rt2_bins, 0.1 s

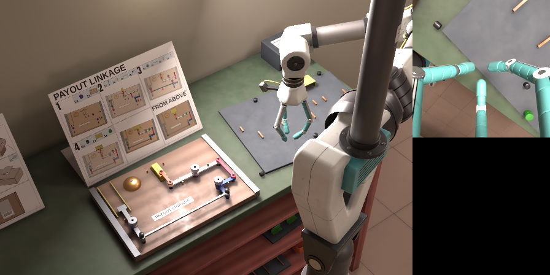R 346 -340 102, 0 1 -100, -9 -100 -1, 22, tips 0 -17 199, 15 9 200, -15 9 200. Base. Camera -371 800 1395, 49 -53 -70, -76 -65 -4

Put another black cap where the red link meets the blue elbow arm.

0 125 109 124 128 128 128 224 128 128 128 128 128 128 128 128 128 128 128 128
